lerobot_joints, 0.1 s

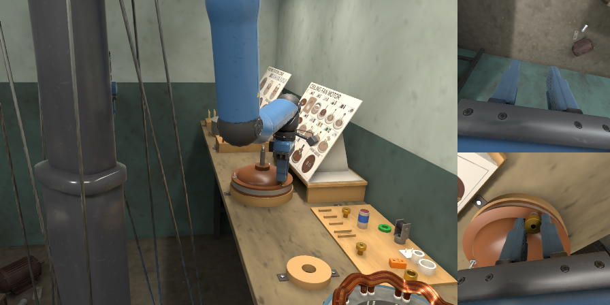R joints -3 3 92 0 -95 -97, 476 -192 86, 0 1 -100, -98 -18 0, 23. L joints 44 -7 125 1 -103 -2, 348 458 216, 18 18 -97, -67 74 1, 40. Torso joints 845. Base. Camera -521 -591 515, 81 49 -32, 52 -85 2
{"right_j1.pos": -3.2, "right_j2.pos": 3.3, "right_j3.pos": 92.3, "right_j4.pos": 0.3, "right_j5.pos": -94.5, "right_j6.pos": -97.1, "right_grip.pos": 25, "left_j1.pos": 44.5, "left_j2.pos": -7.0, "left_j3.pos": 125.4, "left_j4.pos": 0.9, "left_j5.pos": -103.0, "left_j6.pos": -1.7, "left_grip.pos": 42, "t1.pos": 844.9, "forward.pos": 0.0, "left.pos": 0.0, "turn_left.pos": 0.0}

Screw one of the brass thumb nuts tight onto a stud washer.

{"right_j1.pos": -3.1, "right_j2.pos": 2.9, "right_j3.pos": 92.9, "right_j4.pos": 0.2, "right_j5.pos": -94.6, "right_j6.pos": -67.3, "right_grip.pos": 16, "left_j1.pos": 44.6, "left_j2.pos": -7.1, "left_j3.pos": 125.6, "left_j4.pos": 0.9, "left_j5.pos": -103.0, "left_j6.pos": -1.8, "left_grip.pos": 42, "t1.pos": 845.0, "forward.pos": -0.2, "left.pos": 0.0, "turn_left.pos": 0.0}
